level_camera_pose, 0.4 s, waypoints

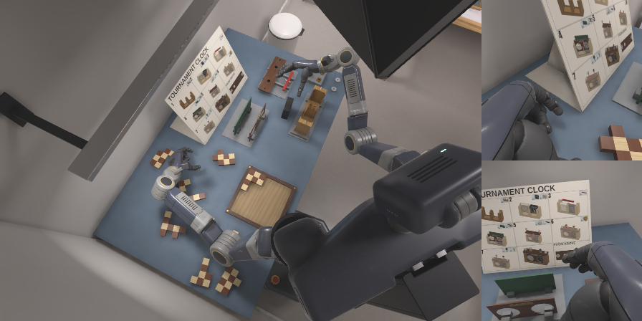R 215 954 674, -48 77 -43, -66 0 75, 96, tips 15 -12 123, 21 106 124, 4 106 125, -13 107 122, -28 104 102. L -167 1116 415, 57 77 28, 45 -1 -89, 41, tips 15 -8 124, 15 -85 126, 6 -43 74, -10 -40 66, -21 -39 60. Base. Camera 1208, 2 94 34, 100 -2 0
R554738418452577457434500575096t500500500i500500500m500500500r500500500l500500500 L458779354557577528545499411041t500500500i500500500m500500500r500500500l500500500 B500500500

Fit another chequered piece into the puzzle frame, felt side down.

R554738418452576457434500575096 L424783361533582547582500443042t500501500
